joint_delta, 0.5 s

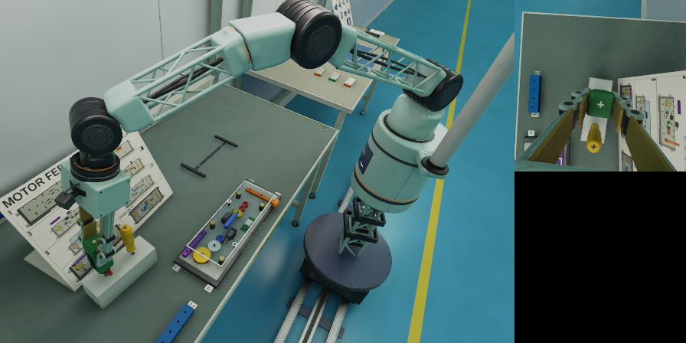R joints -38 67 47 7 55 -29, 900 724 991, 10 20 -98, 90 -44 0, 41. Torso joints 219. Base. Camera 538 1105 1705, 2 -73 -68, -98 -15 13

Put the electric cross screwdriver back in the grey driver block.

R500500500500500500519 B500500500
